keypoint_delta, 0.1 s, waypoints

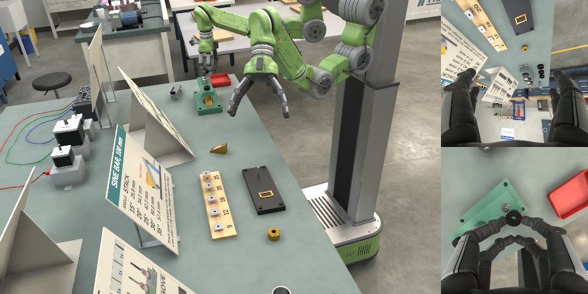R -101 593 1611, 0 100 0, 42 0 91, 22, tips 18 -19 147, 18 19 147, -18 7 143, -18 -7 143. L 65 452 876, -14 77 -63, 98 0 -22, 126, tips 18 74 147, 18 -74 147, -18 -74 147, -18 74 147. Base. Camera 737, -5 54 84, 100 8 0

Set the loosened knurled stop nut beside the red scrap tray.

R508500501502500517500500483t500512496i500483494m500495498r500505498 L500500500 B500500500
